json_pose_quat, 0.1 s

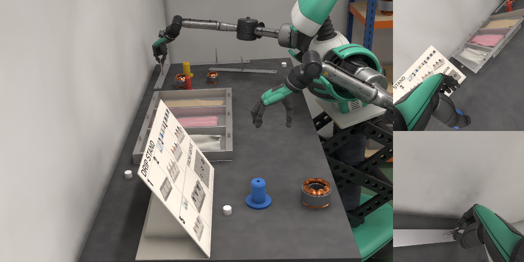R 706 -578 83, 1 0 -100, 76 -65 1, 0, tips 15 39 123, 17 56 124, 7 45 63, -10 43 56, -22 42 51. L 419 431 198, 0 0 -100, -90 44 0, 71, tips 15 -4 125, 22 -89 126, 4 -90 126, -13 -90 122, -27 -92 108. Base. Camera 769 1659 845, -8 -88 -46, -99 13 -7
{"right": {"position": [0.706, -0.578, 0.083], "rotation": [0.002, 0.909, 0.416, 0.005], "gripper": 0.000, "thumb": [0.015, 0.039, 0.123], "index": [0.017, 0.056, 0.124], "middle": [0.007, 0.045, 0.063], "ring": [-0.010, 0.043, 0.056], "little": [-0.022, 0.042, 0.051]}, "left": {"position": [0.419, 0.431, 0.198], "rotation": [0.000, -0.530, 0.848, -0.003], "gripper": 0.071, "thumb": [0.015, -0.004, 0.125], "index": [0.022, -0.089, 0.126], "middle": [0.004, -0.090, 0.126], "ring": [-0.013, -0.090, 0.122], "little": [-0.027, -0.092, 0.108]}, "base": [0.000, 0.000, 0.000]}

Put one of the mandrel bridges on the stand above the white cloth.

{"right": {"position": [0.705, -0.578, 0.092], "rotation": [0.002, 0.909, 0.416, 0.006], "thumb": [0.017, 0.054, 0.117], "index": [0.019, 0.042, 0.118], "ring": [-0.010, 0.044, 0.056], "little": [-0.021, 0.041, 0.052]}, "left": {"gripper": 0.070, "index": [0.021, -0.090, 0.126], "little": [-0.027, -0.091, 0.109]}}
